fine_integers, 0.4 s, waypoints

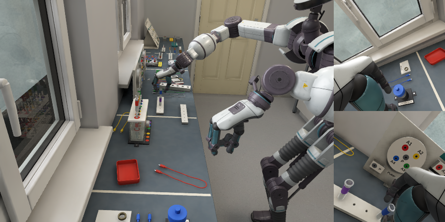R 823 -296 77, 10 -7 -99, 99 3 10, 30, tips 22 33 153, 34 83 155, 9 83 154. L 525 626 307, 0 1 -100, -93 -38 0, 15, tips 22 -34 153, 23 -83 155, 9 -54 93. Base. Camera 643 1279 777, 8 -88 -48, -99 -11 4
82292,-29577,7703,21069,21651,370,2982,2162,3296,15274,3395,8298,15464,900,8339,15411,52495,62582,30734,-26017,17491,24,1451,2150,-3367,15309,2297,-8286,15506,863,-5429,9279,0,0,0

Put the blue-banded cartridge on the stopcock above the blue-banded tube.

82281,-29637,7746,21071,21638,368,2131,2162,3696,15274,3395,7798,15465,900,7939,15411,52478,62581,30749,-26018,17492,22,1440,2122,-3327,15309,2307,-8305,15505,860,-5424,9284,11,4,-1
